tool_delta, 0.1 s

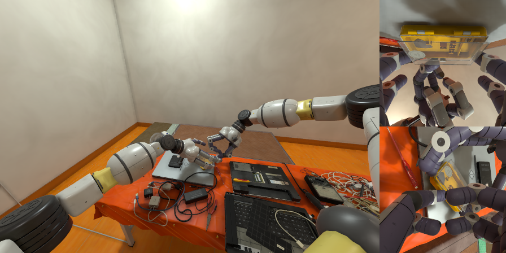R 156 561 679, -63 73 -25, -77 -58 26, 0, tips -1 -1 235, 29 18 173, -29 18 173, -29 -17 173. L 128 552 688, 77 52 36, -42 0 91, 118, tips 30 72 235, 29 -72 235, -29 -95 232, -29 95 233. Camera 633, 0 44 90, 100 0 0

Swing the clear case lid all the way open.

R503504500497502500500t501502499i500501501m500500500r500500500 L500499503500503500485t500486500i500521499m500500500r500500500
